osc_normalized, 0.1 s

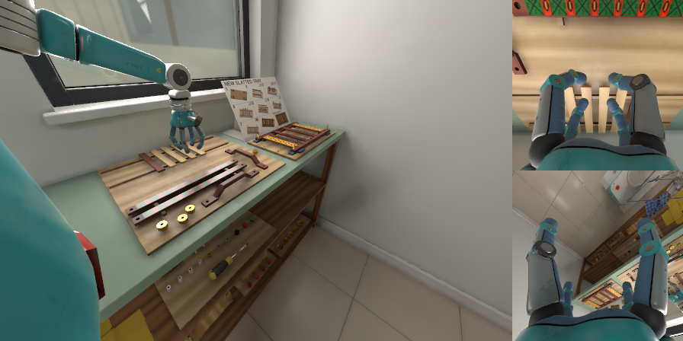R 444 -61 394, 0 0 -100, 0 100 0, 126, tips 0 -73 123, 72 0 123, 0 72 123, -72 0 123. L 399 602 87, -1 0 -100, -70 -71 0, 46, tips 0 29 123, 30 0 123, 0 -30 123, -30 0 123. Base. Head 42 32. Camera 143 60 331, 63 57 -53, 67 -74 0

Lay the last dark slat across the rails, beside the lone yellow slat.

[0.000, 0.000, 0.000, 0.000, 0.000, 0.000, -1.00, 0.000, 0.000, 0.000, 0.000, 0.000, 0.000, 0.000, 0.000, 0.000, 0.000, 0.000, 0.000, -0.126, 0.126, -0.005, 0.000, 0.000, 0.000, 0.28, 0.000, 0.000, 0.000, 0.000, 0.000, 0.000, 0.000, 0.000, 0.000, 0.000, 0.000, 0.000, 0.000, 0.000, 0.000, 0.000, 0.000]
